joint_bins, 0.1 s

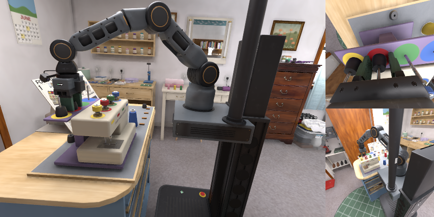R joints -28 44 75 -1 62 24, 553 231 211, 0 0 -100, 6 -100 0, 42. Torso joints 579. Base. Camera 179 744 406, 8 -94 -33, -99 -10 5

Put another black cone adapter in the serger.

128 125 127 128 132 128 131 128 128 128 128
